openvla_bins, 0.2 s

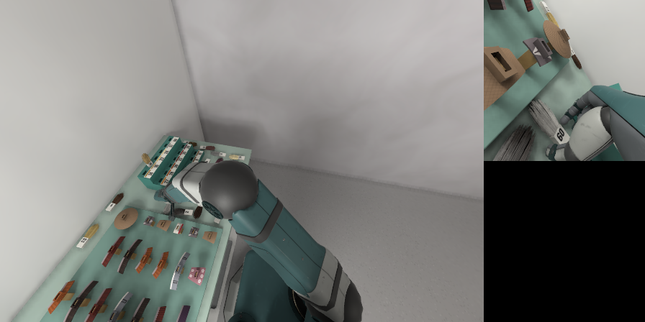R -332 186 758, 6 42 90, -97 -19 15, 23, tips 15 20 124, 15 73 125, 6 43 74. Base. Head 13 50. Camera 715, 0 -64 -77

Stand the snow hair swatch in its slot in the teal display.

128 128 128 128 128 128 42 128 130 128 128 126 128 128 128 128 128 128 128 128 128
